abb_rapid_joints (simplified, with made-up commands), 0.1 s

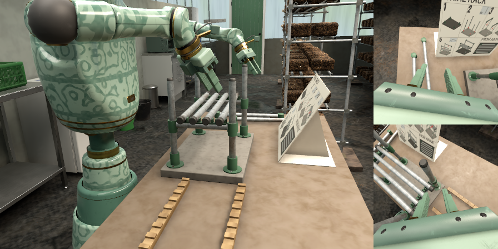R joints 90 54 -90 117 94 -65 -145, 485 -147 322, 36 42 -83, 75 -66 0, 33. L joints 80 73 -88 72 -90 52 -37, 560 537 265, 56 -15 -81, -26 -97 0, 44. Torso joints 403. Base. Camera 662 -987 483, -28 91 -30, 96 28 -4
T_ROB_R: MoveAbsJ [90.2,54.0,-90.3,117.1,94.3,-65.2,-144.9], v10, fine, tool0;
T_ROB_R: g_MoveTo 33.4;
T_ROB_L: MoveAbsJ [80.0,73.1,-87.6,71.6,-90.4,51.7,-36.9], v10, fine, tool0;
T_ROB_L: g_MoveTo 44.5;
Set_torso [402.9];
Set_base [0.0,0.0,0.0];

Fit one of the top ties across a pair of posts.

T_ROB_R: MoveAbsJ [86.0,56.5,-91.8,113.6,86.2,-61.3,-140.5], v400, fine, tool0;
T_ROB_L: MoveAbsJ [79.9,72.9,-87.6,71.5,-90.3,51.6,-36.9], v10, fine, tool0;
